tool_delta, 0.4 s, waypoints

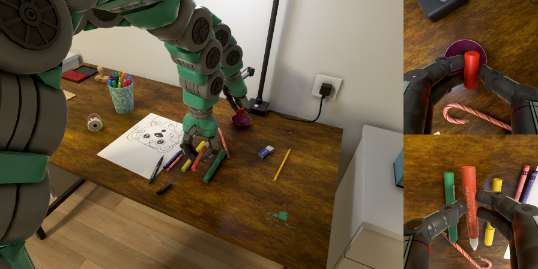R 6 536 586, 0 100 0, -93 0 37, 8, tips 0 -12 144, 12 13 145, -12 13 145. L 151 519 814, 33 92 20, 52 0 -85, 10, tips 0 15 145, 12 -13 147, -12 -13 146. Camera 598, 1 61 79, 100 -2 0

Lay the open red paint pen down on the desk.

R500500528499500500492t500527484i500475486m500477489 L497494531500499499490t500469481i500526486m500524488
